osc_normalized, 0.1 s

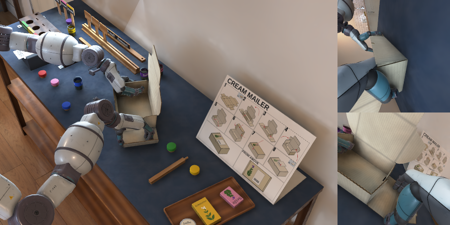R 751 -125 23, 3 1 -100, 100 -8 3, 84, tips 21 6 153, 30 109 154, 6 110 155. L 855 150 37, 86 -6 -50, 13 99 10, 5, tips 21 -44 152, 29 -70 153, 5 -68 154. Base. Camera 502 -1241 1324, 24 66 -71, 94 -34 0

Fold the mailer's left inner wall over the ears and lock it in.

[0.000, 0.000, 0.000, 0.000, 0.000, 0.000, -0.42, 0.000, 0.000, 0.000, 0.001, 0.007, 0.000, 0.003, 0.006, 0.002, -0.001, 0.002, -0.014, -0.007, -0.001, 0.002, 1.00, 0.000, 0.000, 0.000, 0.000, 0.000, 0.000, 0.000, 0.000, 0.000, 0.000, 0.000, 0.000]
